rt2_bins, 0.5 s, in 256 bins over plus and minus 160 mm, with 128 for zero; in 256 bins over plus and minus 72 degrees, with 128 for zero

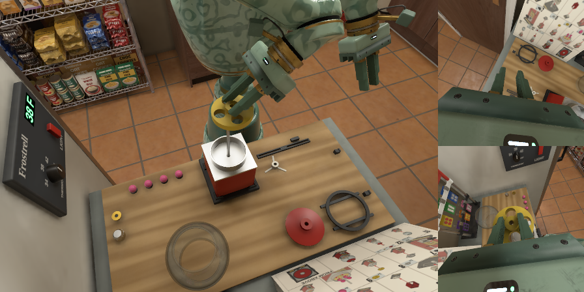R 440 -183 378, 0 -76 -65, -100 1 -1, 28. L 451 167 321, 55 13 -82, 22 -97 0, 24. Base. Camera 787 -321 792, -53 16 -84, 34 94 -4

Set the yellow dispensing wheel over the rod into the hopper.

0 117 126 124 128 128 129 213 128 128 128 128 128 128 200 128 128 128
